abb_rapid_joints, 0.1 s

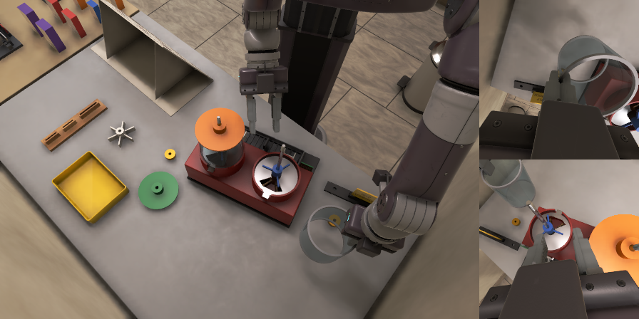R joints -24 28 56 111 3 -59 1, 387 -55 1066, 65 24 -72, 35 -94 0, 40. L joints 0 67 20 58 0 36 -6, 553 186 989, -1 0 -100, -11 -99 0, 4. Torso joints 956. Base. Camera 756 -4 1667, -42 -12 -90, -27 96 0
T_ROB_R: MoveAbsJ [-23.9,28.2,56.5,110.9,2.9,-59.3,0.9], vmax, fine, tool0;
T_ROB_R: g_MoveTo 39.7;
T_ROB_L: MoveAbsJ [-0.3,67.3,19.6,57.6,0.1,35.9,-6.2], vmax, fine, tool0;
T_ROB_L: g_MoveTo 4.3;
Set_torso [955.5];
Set_base [0.0,0.0,0.0];

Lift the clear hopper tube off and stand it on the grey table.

T_ROB_R: MoveAbsJ [-28.9,37.2,59.4,102.6,5.3,-63.4,2.6], vmax, fine, tool0;
T_ROB_L: MoveAbsJ [0.2,77.3,17.9,50.1,0.1,34.5,-6.3], vmax, fine, tool0;
T_ROB_L: g_MoveTo 0.0;
Set_base [-0.1,0.0,0.0];
